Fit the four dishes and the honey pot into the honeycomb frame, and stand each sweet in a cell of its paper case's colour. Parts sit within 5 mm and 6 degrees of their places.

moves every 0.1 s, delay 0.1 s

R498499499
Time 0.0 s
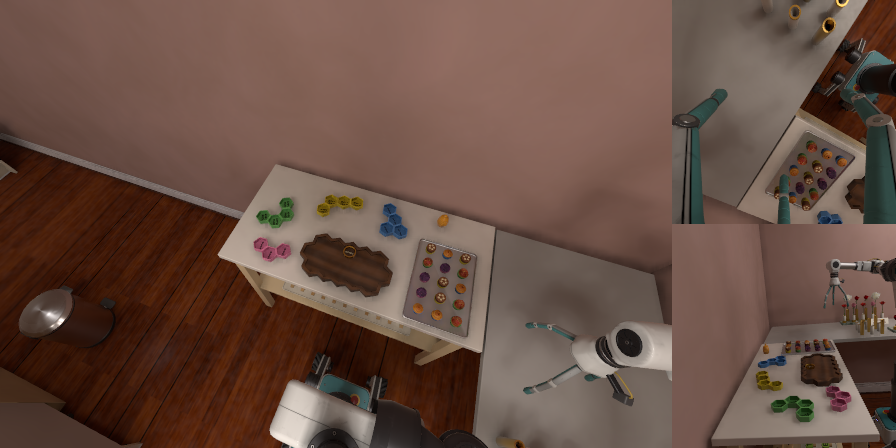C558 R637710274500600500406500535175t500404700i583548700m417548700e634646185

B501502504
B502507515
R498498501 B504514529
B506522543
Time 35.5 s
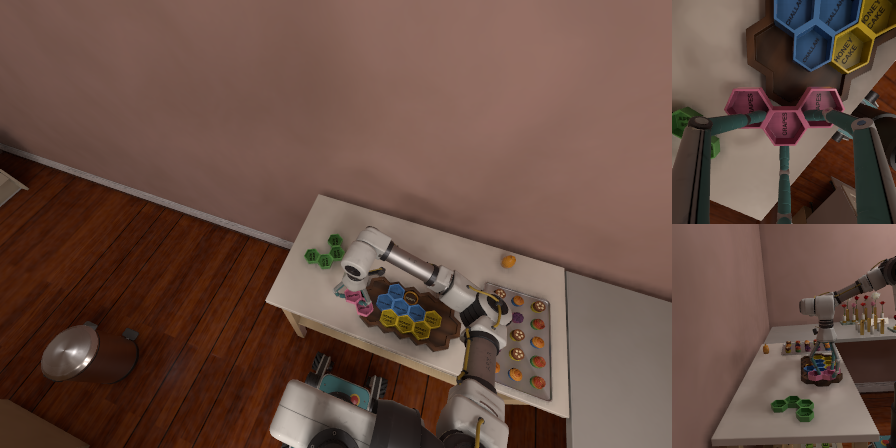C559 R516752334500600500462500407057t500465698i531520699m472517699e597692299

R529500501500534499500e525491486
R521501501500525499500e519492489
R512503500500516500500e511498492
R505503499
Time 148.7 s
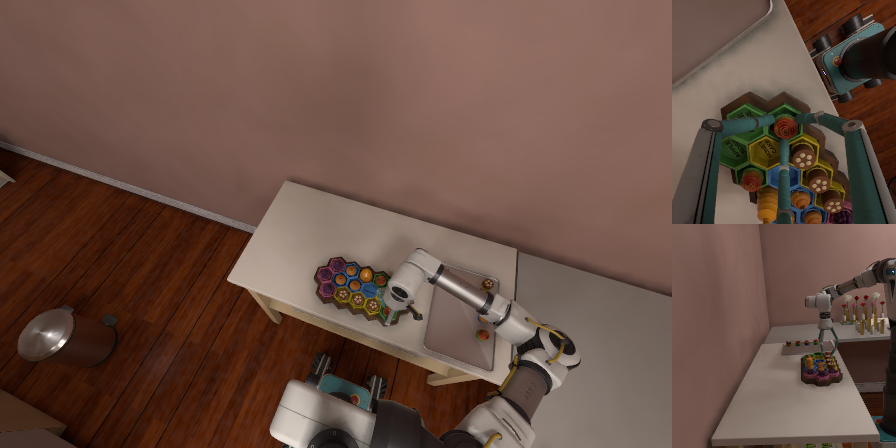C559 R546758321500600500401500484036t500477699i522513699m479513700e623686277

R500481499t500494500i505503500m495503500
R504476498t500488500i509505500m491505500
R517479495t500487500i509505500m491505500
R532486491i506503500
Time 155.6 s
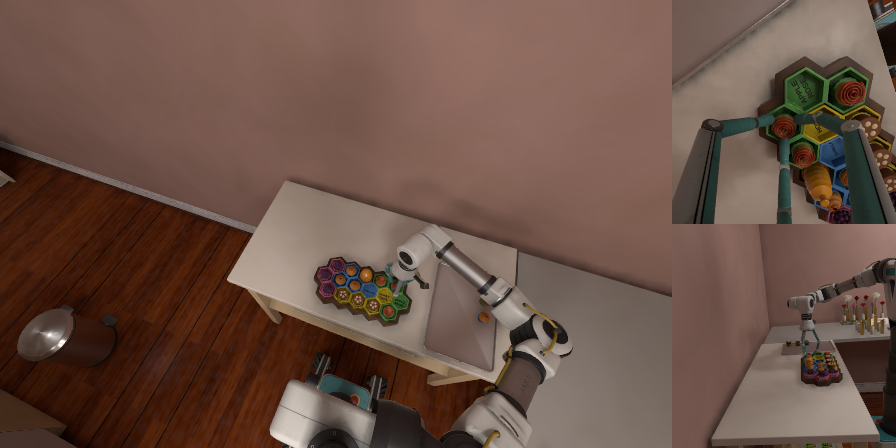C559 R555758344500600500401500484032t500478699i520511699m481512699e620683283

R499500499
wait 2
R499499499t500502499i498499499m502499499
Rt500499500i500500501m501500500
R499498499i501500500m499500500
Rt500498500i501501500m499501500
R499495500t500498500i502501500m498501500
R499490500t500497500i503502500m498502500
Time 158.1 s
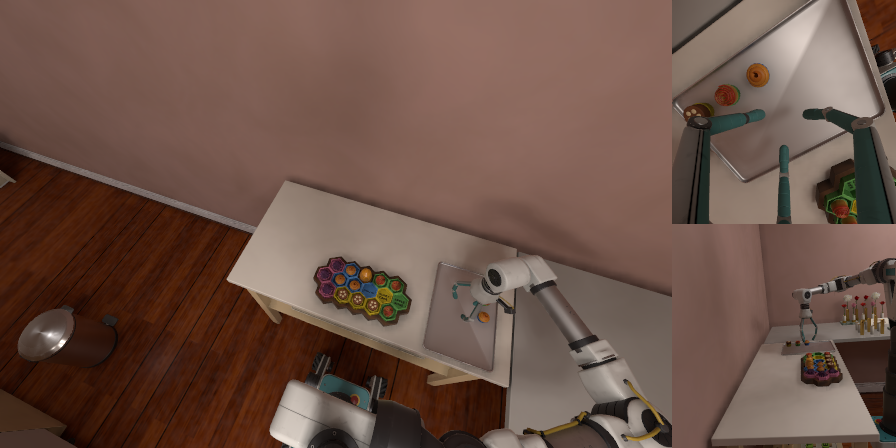C559 R613753323500600500401500484063t500462699i533519699m468519699e642671238

R539506485
R525505490
R512503495
hold
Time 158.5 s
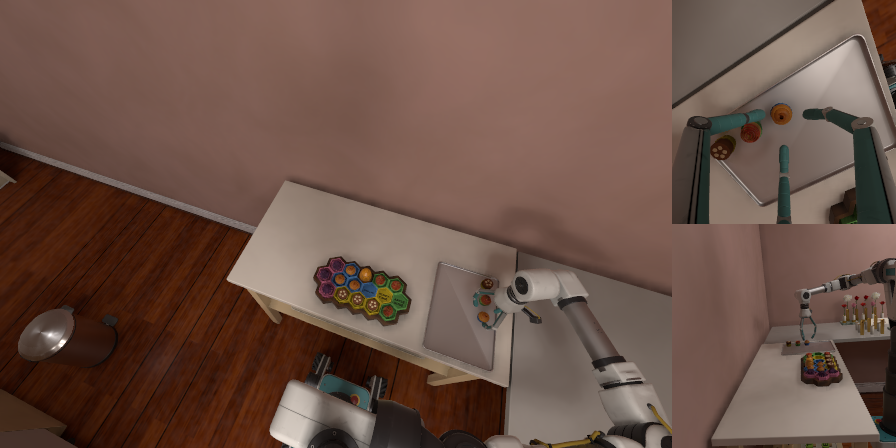C559 R629755317500600500401500484063t500462699i533519699m468519699e642669230

hold
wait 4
R498498500
hold
hold
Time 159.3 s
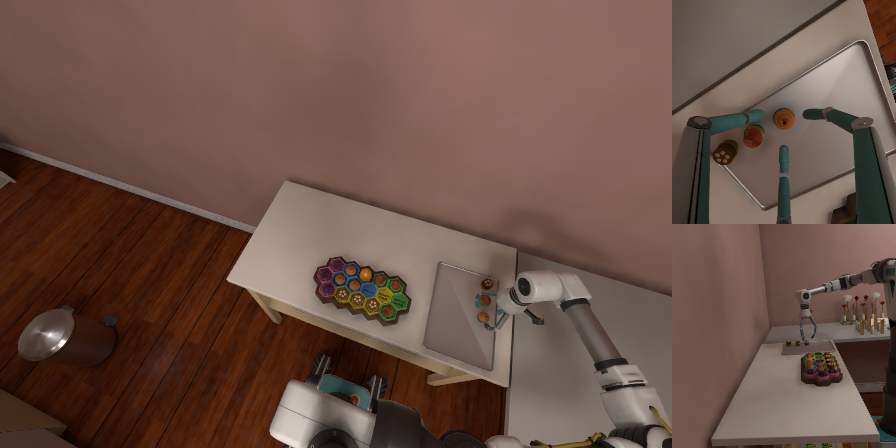C559 R630755317500600500401500484063t500462699i533519699m468519699e642669229

R498504499t500505500i496498500m504497500
R498510499
R498514499t500505500i496498500m504498500
R499515500t500505500i496497500m504498500
R499512500t500505500i496497500m504498500
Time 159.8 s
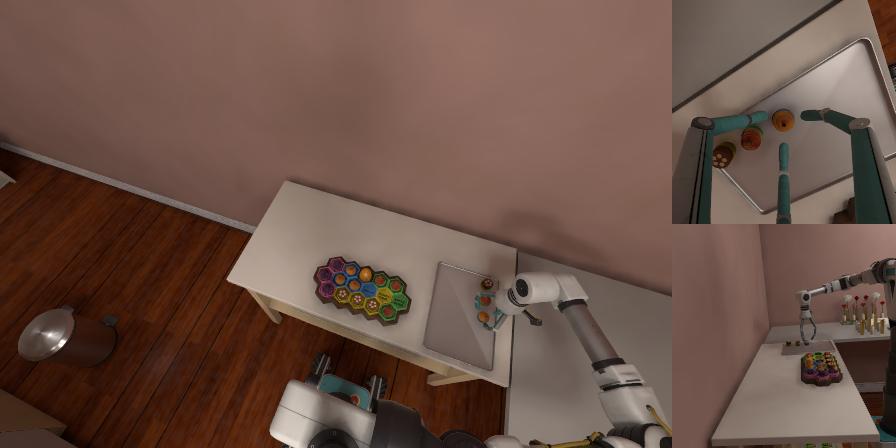C559 R630758317500600500401500484054t500467699i529517699m471516699e642670230

R499509499t500505500i496497500m504498500
R499505499t500505500i496498500m504498500
Rt500505500i496498500m504498500
Rt500505500i496498500m504497500
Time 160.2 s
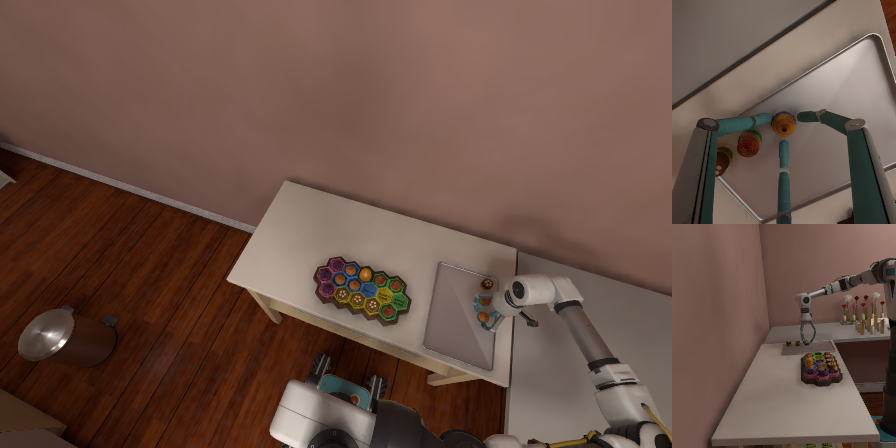C559 R630763317500600500401500484041t500474699i524513699m476514699e642671230

Rt500505500i496498500m504497500
Rt500505500i496498500m504497500
Rt500502499i497498499m503498499
Rt500503499i494496498m506497498
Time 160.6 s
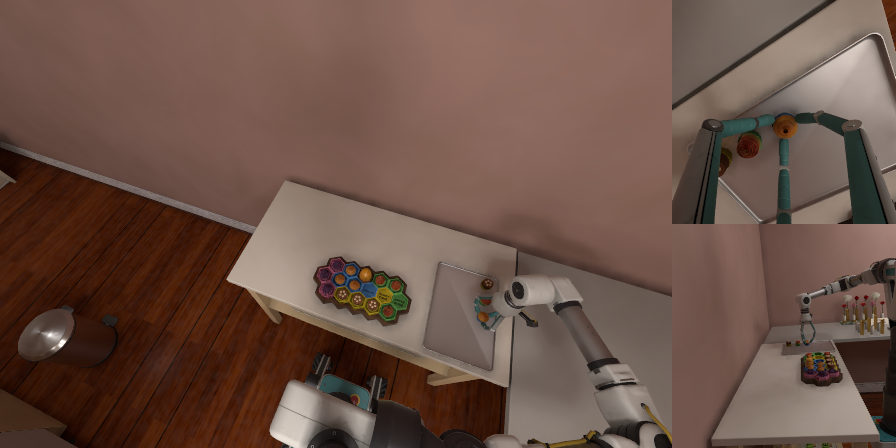C559 R630763317500600500401500484035t500478700i522513700m479512700e642671230

hold
Ri495497498
R498498500t500504499m504498499
R498494500
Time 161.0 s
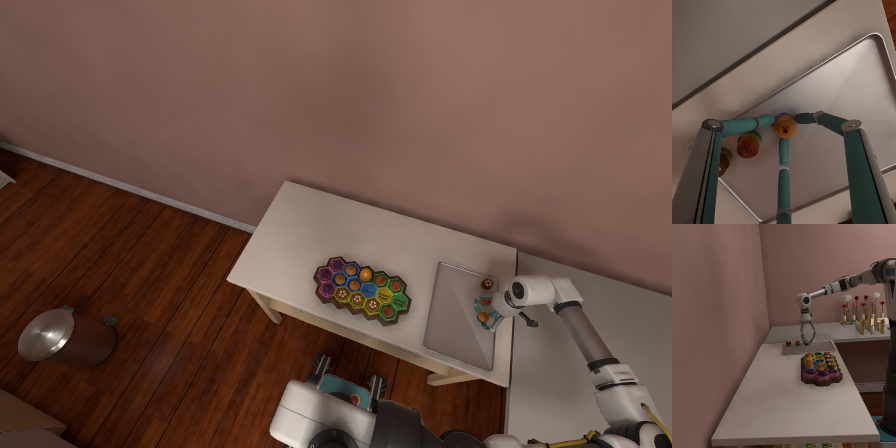C559 R630763317500600500401500484034t500478699i521512699m480512699e642671230

R496490500
R486485502e500496504
R473482506e500496509
R456482510e499498517
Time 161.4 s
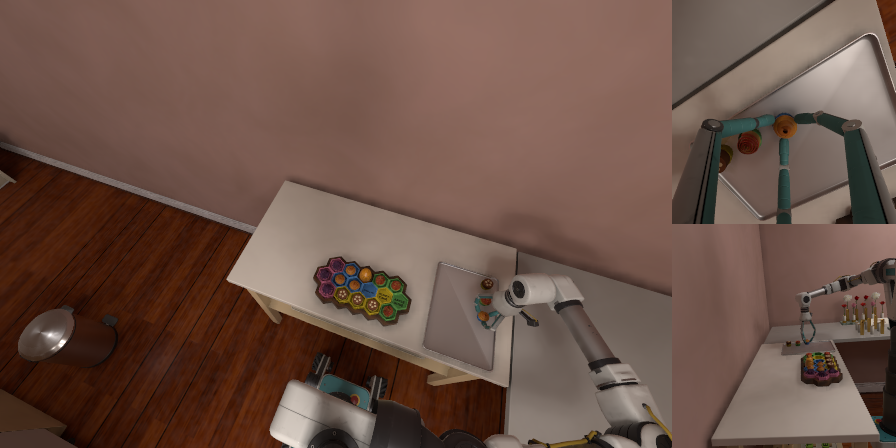C559 R628760318500600500401500484033t500478699i520512699m480512699e642670231

R443483513
R435485514499500500500
R432487515
R431488515i497498500m504497499
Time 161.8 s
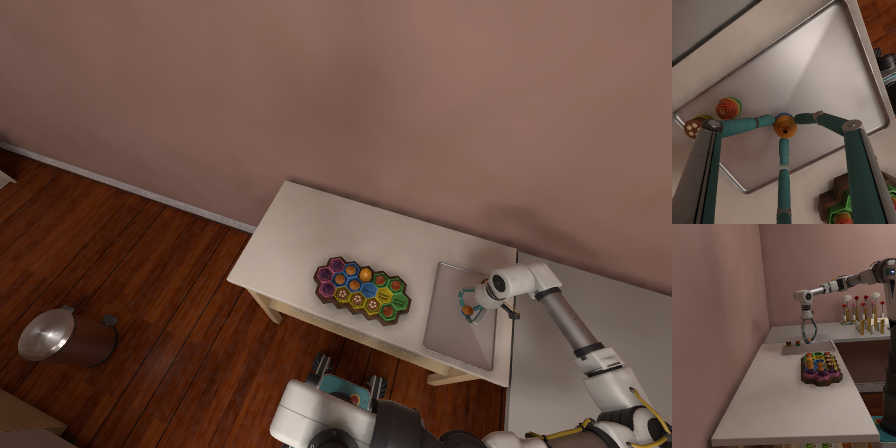C559 R609754322500600500401500484033t500478699i520512699m480512699e641672242

R431489515
R432489515
R432489515
R432490515e479507548
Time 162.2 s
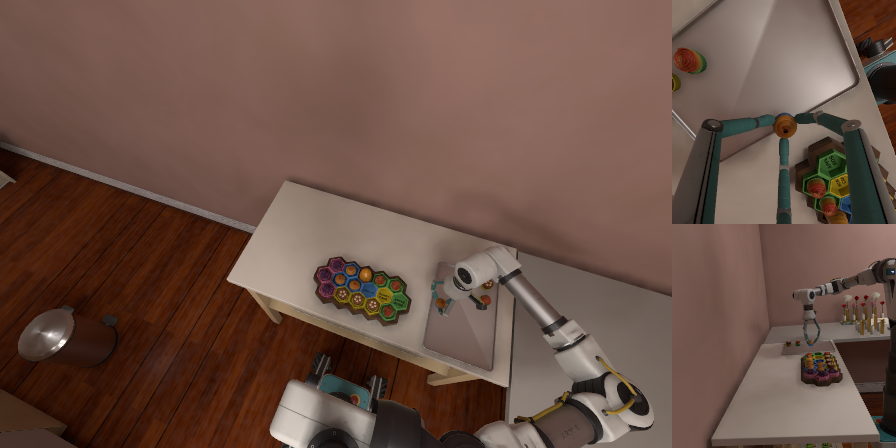C559 R588751327500600500401500484034t500478699i521512700m480512699e637675254

R431490515
R432491515
R431491515i495497498
R432493515
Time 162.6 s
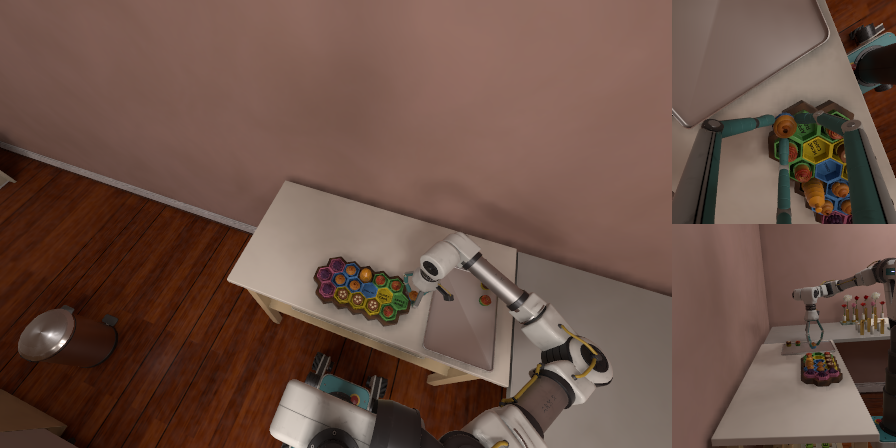C559 R562748333500600500401500484033t500478699i521512700m480512699e626679277

R432496515
R435502514
R440509512
R456519509
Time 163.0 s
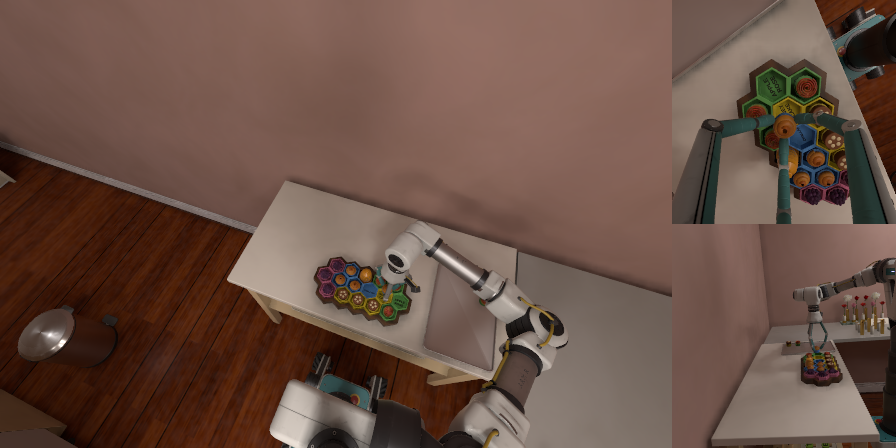C559 R542747338500600499401500484033t500478699i520512699m479511699e615681289

R473526504
R489527501i497498499
R496521500
R499514500
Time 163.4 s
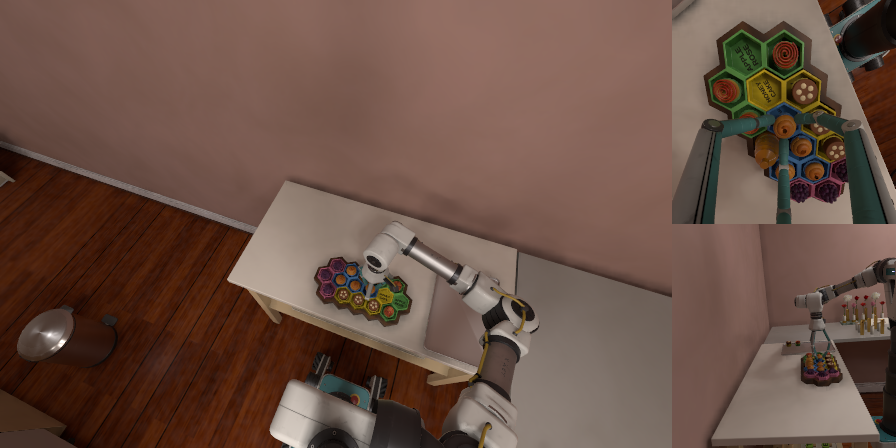C559 R531755340500600499401500484033t500478699i520511699m479511699e607686295

R499508499501500500500
R500504499
hold
hold
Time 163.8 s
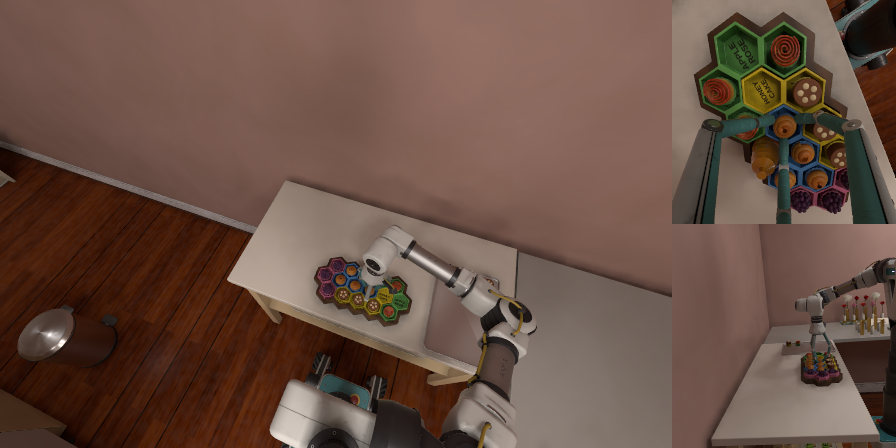C559 R530759340500600500401500484033t500478699i521511699m480511699e607688294

hold
R499500499t500502500i498499500m502499500
Rt500501500i500499500m500499500
Rt500499500i501500500m499500500
R499499500t500498500i502501500m498501500
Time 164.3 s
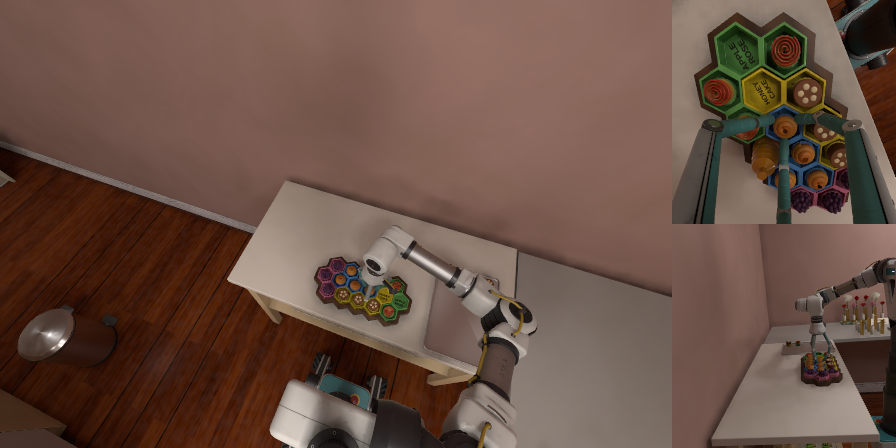C559 R530759340500600500401500484033t500478700i520512699m480511699e607688294

R499495499t500497500i503501500m497501500
R499490499t500496500i504502500m496502500
R499480499t500489500i509505501m491505501e502488504
R502473500t500487500i511507501m490506500
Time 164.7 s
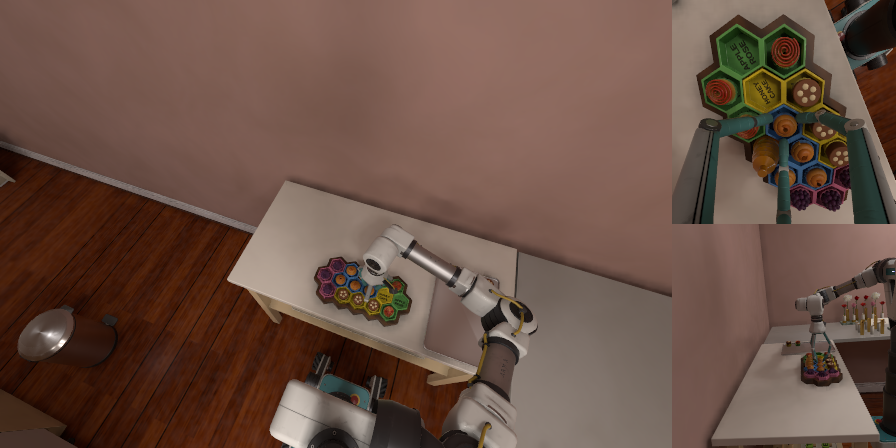C559 R530756340500600500401500484044t500472699i525514699m475514699e607686295

R514475499t500490500i507505501
R529483497i503502500m496503500
R546491495
R559496494
